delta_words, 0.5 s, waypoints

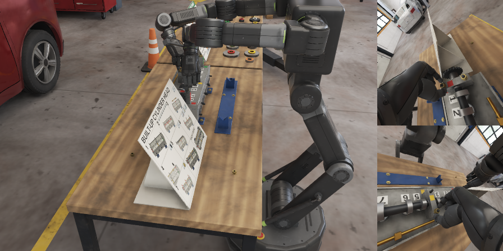R -46 671 1512, 0 100 0, 61 0 -79, 9, tips 15 30 124, 15 63 125, 6 44 75, -10 40 66, -22 39 59. L -14 671 1310, 0 100 0, 4 0 100, 7, tips 15 -31 125, 15 -63 126, 7 -43 74, -10 -40 66, -22 -39 59. Base. Camera 860, -1 55 84, 100 1 0

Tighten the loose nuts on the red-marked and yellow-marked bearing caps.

R right 0 ccw 6 close 6t500503500i500496500m500500500r500500500l501500499 L right 3 down 2 away 2 ccw 6 tipright 1 close 7t500495500i501507500m500500500r500500500l500500500 B500500500
